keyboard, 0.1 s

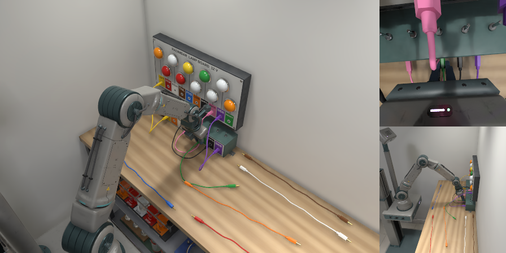R 50 919 912, 23 94 26, 73 1 -68, 12. Base. Camera 960, 1 68 74, 100 -1 0

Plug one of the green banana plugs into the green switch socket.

> z15
